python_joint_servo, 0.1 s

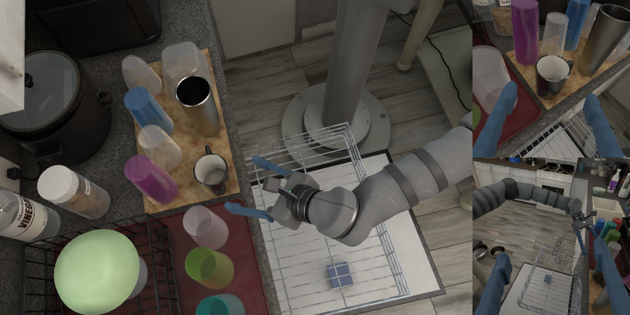R joints 146 68 -99 139 -70 41 -9, 344 -57 1346, 39 84 -38, 92 -32 24, 124. L joints 102 37 -117 66 -33 64 -99, 687 127 1058, 13 -82 -56, -99 -16 0, 102. Camera 820 349 1834, -20 -33 -92, -64 76 -14
right.servo_j([2.544, 1.185, -1.733, 2.423, -1.216, 0.713, -0.165])
right.gripper.move(0.124)
left.servo_j([1.783, 0.645, -2.041, 1.152, -0.573, 1.118, -1.736])
left.gripper.move(0.102)

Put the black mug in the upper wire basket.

left.servo_j([1.738, 0.592, -2.024, 1.141, -0.560, 1.051, -1.712])
